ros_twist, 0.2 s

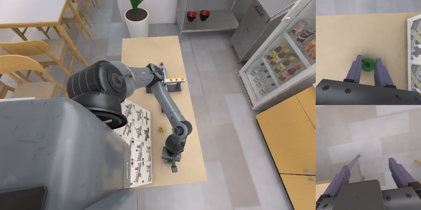R 520 -216 964, 21 0 -98, 0 -100 0, 94. L 232 84 874, -9 -33 -94, -97 25 0, 31. Base. Head 85 65. Camera 165 60 1692, 4 43 -90, 100 -9 0

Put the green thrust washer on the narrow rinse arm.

right_twist: {linear: {x: 0.000, y: 0.000, z: 0.000}, angular: {x: 0.00, y: 0.00, z: 0.00}}
right_gripper: {position: 0.094}
left_twist: {linear: {x: 0.009, y: 0.174, z: 0.099}, angular: {x: 0.02, y: 0.00, z: 0.48}}
left_gripper: {position: 0.000}
cmd_vel: {linear: {x: 0.000, y: 0.000}, angular: {z: 0.00}}
head: {pan: 0.00, tilt: 0.00}
